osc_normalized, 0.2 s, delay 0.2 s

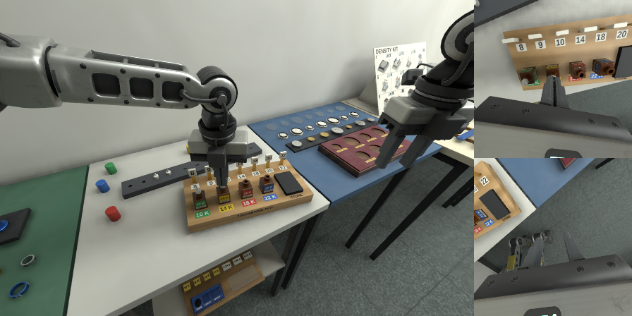R 399 -322 1002, 0 0 -100, 0 -100 0, 40. L 438 19 924, 2 -1 -100, -10 -100 1, 2. Base. Camera 123 -3 1240, 78 -3 -63, -4 -100 0

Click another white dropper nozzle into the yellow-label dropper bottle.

[0.000, 0.000, 0.000, 0.000, 0.000, 0.000, 0.27, 0.000, -0.006, 0.048, 0.000, 0.000, 0.000, 1.00, 0.000, 0.000, 0.000]
